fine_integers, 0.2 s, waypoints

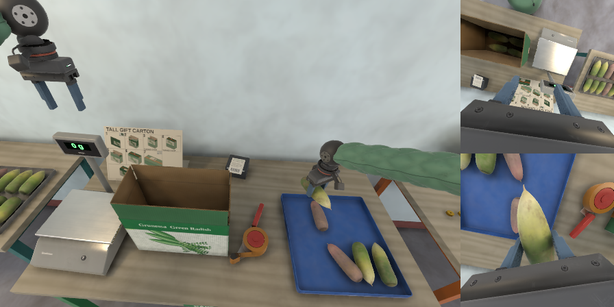R 627 -719 240, -1 0 -100, -12 99 0, 54. L 851 55 618, -7 3 -100, 34 94 0, 70. Base. Camera 235 -224 915, 70 -23 -68, -29 -96 2
62749,-71927,24009,1922,-31288,-58,5396,85109,5506,61762,-5284,-30257,-217,7035,0,0,0

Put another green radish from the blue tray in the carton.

63827,-66234,27924,4388,-30990,-256,5114,85072,5592,61806,-5285,-30266,-207,7035,-4,5,-2
